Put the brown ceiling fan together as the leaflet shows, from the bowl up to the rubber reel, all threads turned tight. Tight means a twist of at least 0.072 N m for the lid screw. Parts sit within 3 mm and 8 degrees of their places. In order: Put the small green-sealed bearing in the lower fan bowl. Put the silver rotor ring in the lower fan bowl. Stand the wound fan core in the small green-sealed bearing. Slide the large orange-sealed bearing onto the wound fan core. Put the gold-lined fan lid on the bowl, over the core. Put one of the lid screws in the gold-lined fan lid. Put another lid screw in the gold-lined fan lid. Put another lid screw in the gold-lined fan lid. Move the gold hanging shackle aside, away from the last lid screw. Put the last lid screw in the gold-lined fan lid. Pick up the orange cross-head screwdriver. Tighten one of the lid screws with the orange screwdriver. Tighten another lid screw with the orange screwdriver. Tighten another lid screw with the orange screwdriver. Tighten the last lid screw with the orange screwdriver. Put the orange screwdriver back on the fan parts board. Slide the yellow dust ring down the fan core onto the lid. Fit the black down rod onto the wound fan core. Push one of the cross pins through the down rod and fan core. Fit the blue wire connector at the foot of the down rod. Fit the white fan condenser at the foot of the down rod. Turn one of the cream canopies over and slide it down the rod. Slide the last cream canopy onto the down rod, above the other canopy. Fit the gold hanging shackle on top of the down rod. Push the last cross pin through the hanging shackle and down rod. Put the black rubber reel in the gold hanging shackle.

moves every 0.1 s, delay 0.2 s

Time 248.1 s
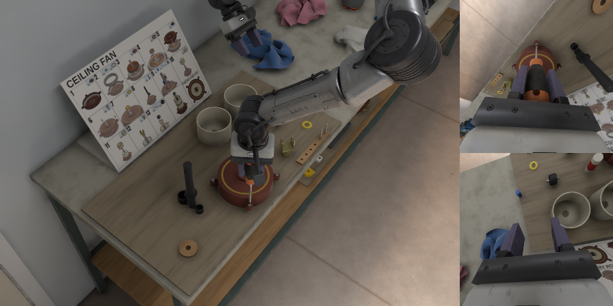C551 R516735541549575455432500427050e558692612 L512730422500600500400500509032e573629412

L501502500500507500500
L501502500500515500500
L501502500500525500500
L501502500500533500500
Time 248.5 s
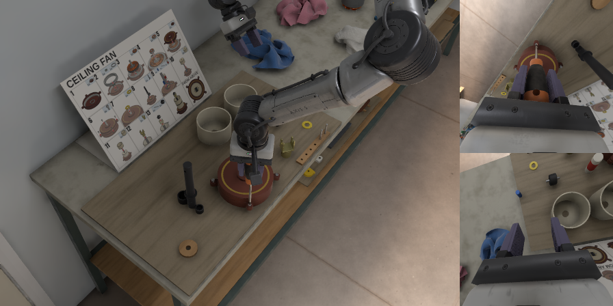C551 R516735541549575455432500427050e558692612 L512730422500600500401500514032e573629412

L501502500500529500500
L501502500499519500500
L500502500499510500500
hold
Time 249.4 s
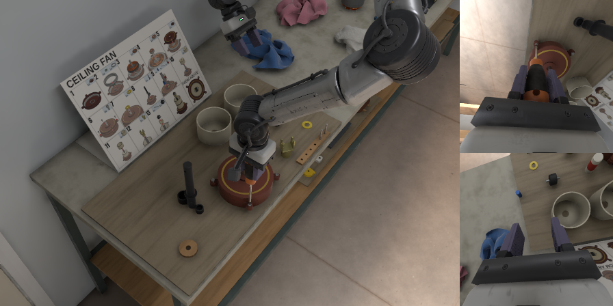C551 R516735541549575455432500427050e558692612 L512730422500600500419500559032e572629411

L500502500500525500500
L501502500500533500500
L501502500500529500500
L501502500500519500500
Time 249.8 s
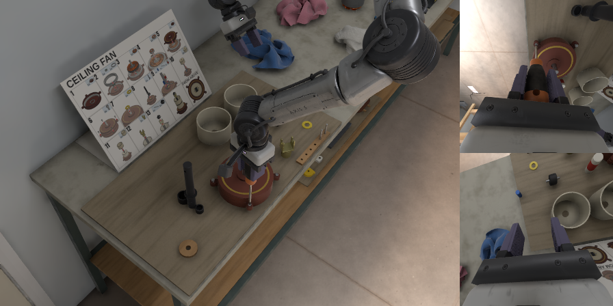C551 R516735541549575455432500427050e558692612 L512730422500600500438500579032e572629411

L500502500499510500500
hold
hold
hold
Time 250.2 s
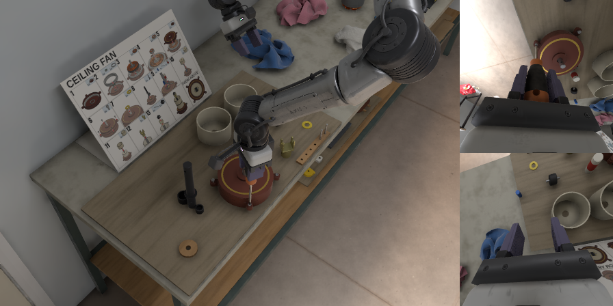C551 R516735541549575455432500427050e558692612 L512730422500600500459500591032e572628411

L501500500500498500500
L501499500500494500500
L500499500500488500500e498497499
L500499500500482500500
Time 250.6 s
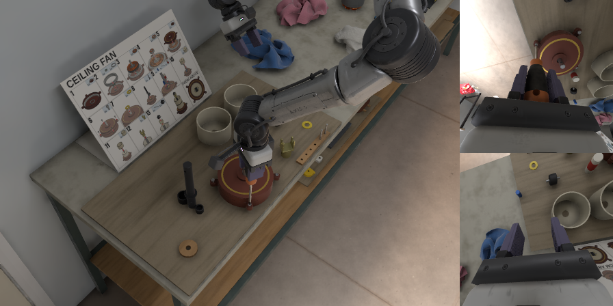C551 R516735541549575455432500427050e558692612 L512730422500600500456500590032e572628411

L500499500500471499500
L500500500499460500500
L500500500499455500500
L501500500500453500500
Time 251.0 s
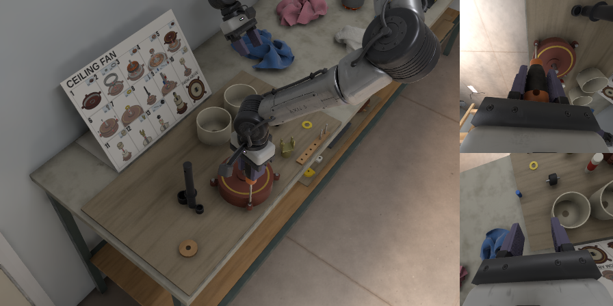C551 R516735541549575455432500427050e558692612 L512729422500600500433500574032e572628411

L500500500500453500500
L500500500500453500500
L500500500500453500500
L500500500500456500500
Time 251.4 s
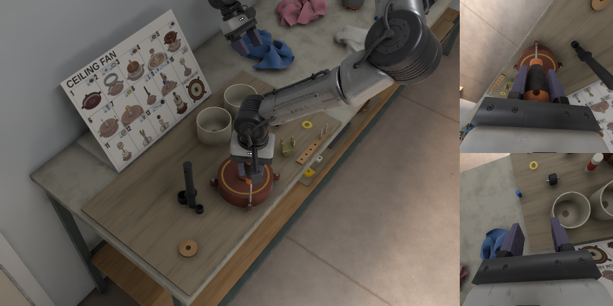C551 R516735541549575455432500427050e558692612 L512729422500600499400500504032e573629411

L500500500500466500500
L500500500500477500500
L500501500500489500500
L500503500
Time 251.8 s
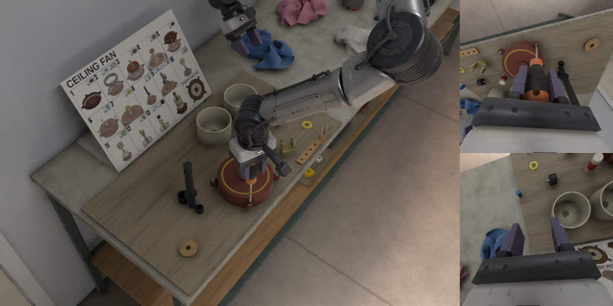C551 R516735541549575455432500427050e558692612 L512729422500600500415500448032e574631412

L500502500500505500500
L500502500500513500500
L501502500500522500500e496497499
L501502500500530500500
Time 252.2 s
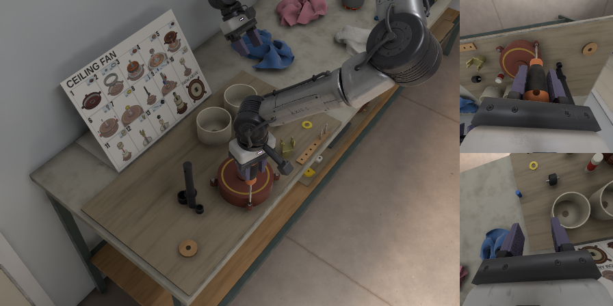C551 R516735541549575455432500427050e558692612 L512730422501600500415500448032e574631412

L501502500500533500500
L501502500500532500500
L501502500500526500500
L500502500499518500500
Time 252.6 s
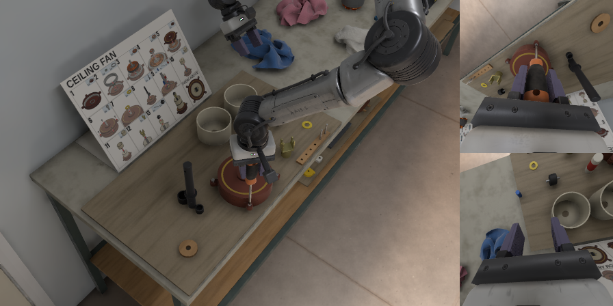C551 R516735541549574455432500427050e558692612 L512730422500600500402500482032e573630412

L500502501499509500500
hold
L501502500500502500500
hold
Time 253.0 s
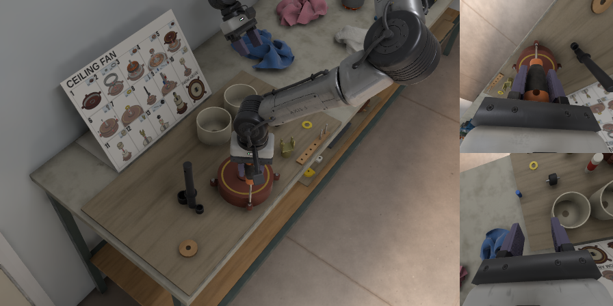C551 R516735541549575455432500427050e558692612 L512730422500600499400500509032e573630412

hold
L501502500500507500500
L501502500500514500500
L501502500500517500500
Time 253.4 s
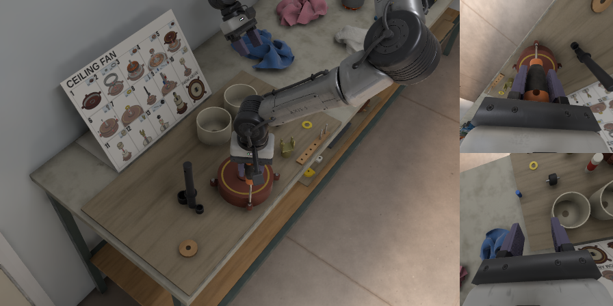C551 R516735541549575455432500427050e558692612 L512730422500600500401500511032e573629412

L501502500500516500500
L500502500500510500500
hold
L500502501499502500500
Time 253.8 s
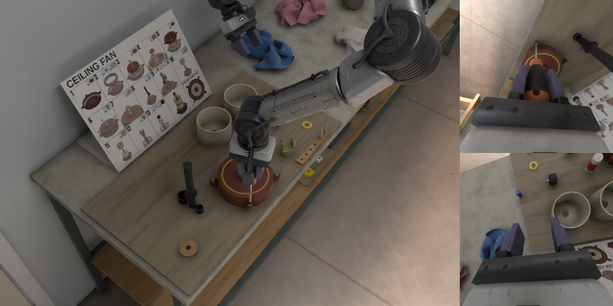C551 R516735541549575455432500427050e558692612 L512730422500600500405500532032e573629411

hold
L501502500
L501502500500502500500
L501502500500508500500
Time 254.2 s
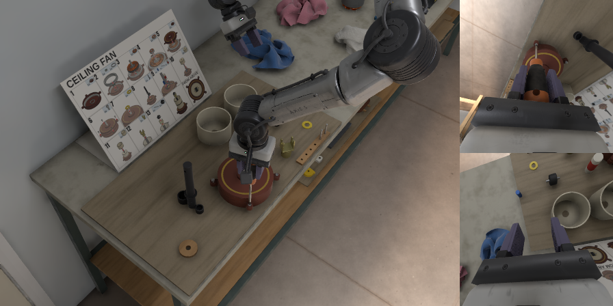C551 R516735541549575455432500427050e558692612 L512730422500600499406500533032e572629411

L501502500500514500500
L500502500500517500500
L500502500500516500500
L500502500500510500500
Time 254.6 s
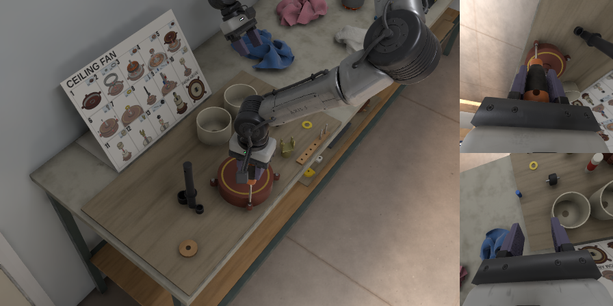C551 R516735541549575455432500427050e558692612 L512730422500600500411500545032e573629411

hold
hold
L501501500499498500500
L501500500499495500500
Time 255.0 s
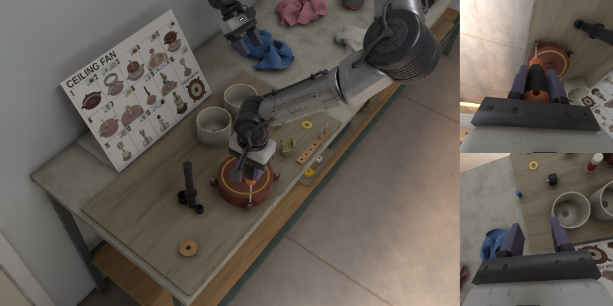C551 R516735541549575455432500427050e558692612 L512730422500600500416500554032e572629411

L501498500500496500500
L500496500
hold
hold
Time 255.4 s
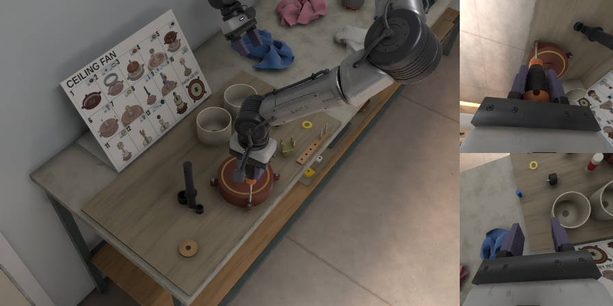C551 R516735541549575455432500427050e558692612 L512729422500600500413500550032e573629411

hold
hold
L500494500500496500500
L500488500500490500500
L500485499500477500500
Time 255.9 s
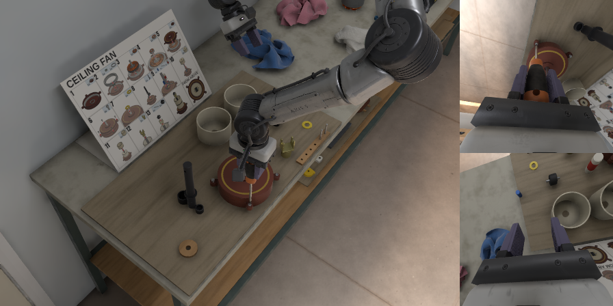C551 R516735541549575455432500427050e558692612 L512729422500600500413500550032e573628411

L500484500500463500500
L500485501500455500500
L498488502500452500500
L494492504500451500500e498497499
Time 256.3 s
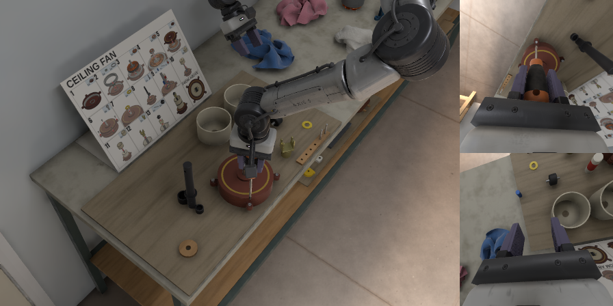C551 R516735541549574455432500427050e558692612 L512723422500600500403500526032e575626410

L491496507500450500500
L488499508500450500500
L489501509500451500500
L488500510500451500500
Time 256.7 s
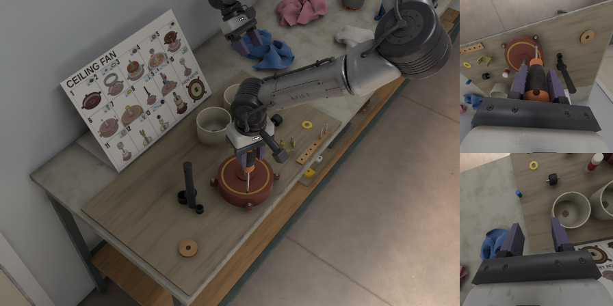C551 R516735541549575455432500427050e558692612 L510719424500600500416500446032e575625410

L488500510500451500500
L488500509500450500500
L488500509499450500500
L488500509499450501500
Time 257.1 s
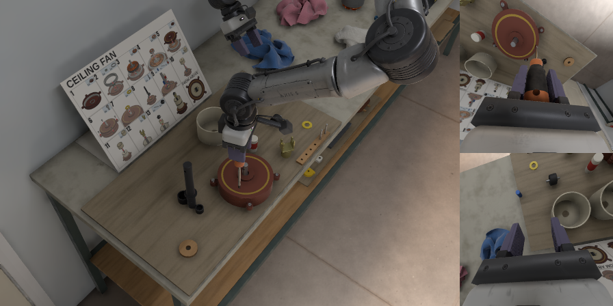C551 R516735541549575455432500427050e558692612 L505719428500600500476500403032e572629411

L488500510500450501500e492508503
L489499509500451500500e491507503
L488500509500451500500
L488501509500451501500
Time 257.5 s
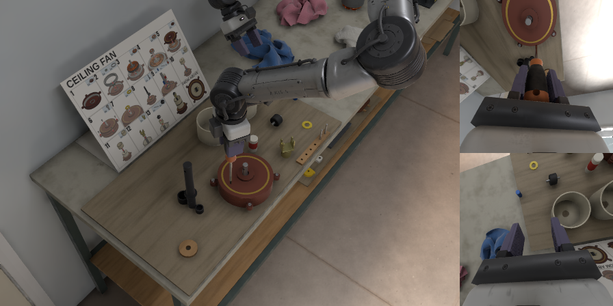C551 R516735541549575455432500427050e558692612 L499719432500600500550500413032e569634413

L489503509500450500500
L489505508500450500500
L490506508500451501500
L490507509500451501500e493513507
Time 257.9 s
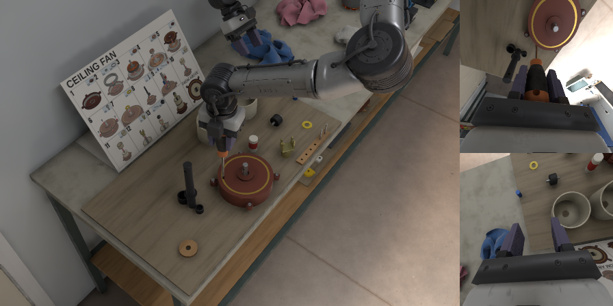C551 R516735541549575455432500427050e558692612 L494720436500600500596500471032e566639415

L490507508500451500500e492513508
L490506507500457500500e493513508
L493506506500466500500
L497508503500479500500
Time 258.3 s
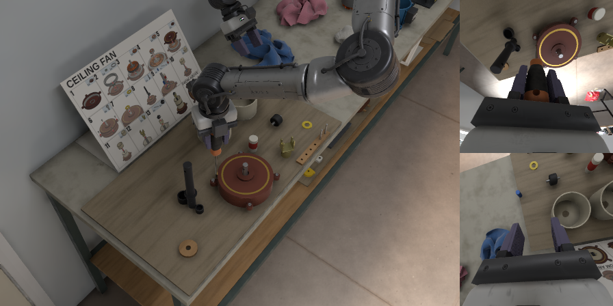C551 R516735541549575455432500427050e558692612 L490723439500600500590500544032e563645419

L499509502500490500500
L499506500
L499503500
hold
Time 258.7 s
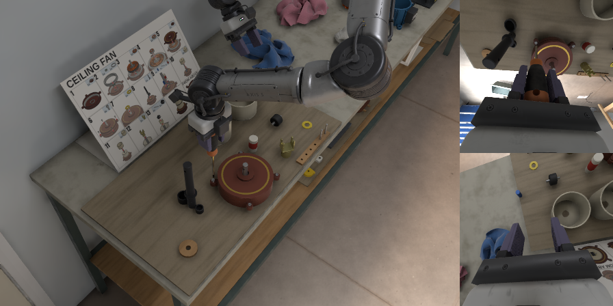C551 R516735541549575455432500427050e558692612 L488726441500600500569500572032e561649422

hold
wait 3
L500501499
hold
L500502500
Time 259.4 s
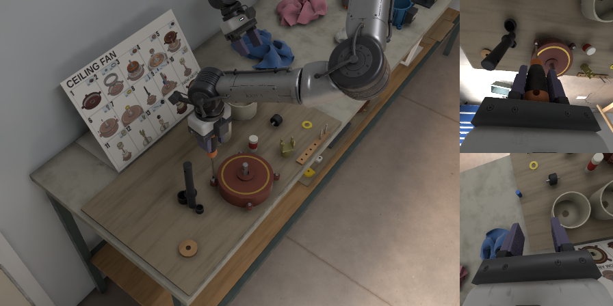C551 R516735541549575455432500427050e558692612 L488727441500600500568500573032e561650422

L500503500
hold
L501502500
L500502500
